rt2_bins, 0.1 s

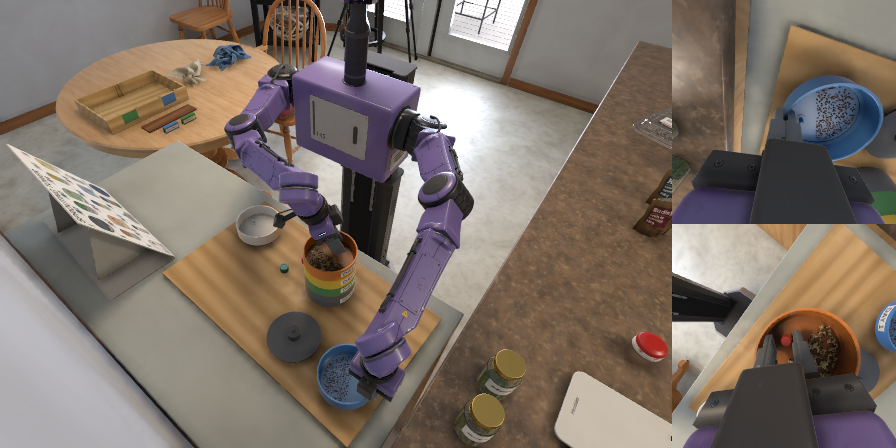R 429 208 162, -29 29 -91, 71 71 0, 26. L 641 445 57, 0 0 -100, -1 -100 0, 4. Base. Camera 930 533 878, -57 -38 -73, -57 82 2

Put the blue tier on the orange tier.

0 127 127 138 128 128 126 185 130 125 142 128 128 113 255 128 128 128
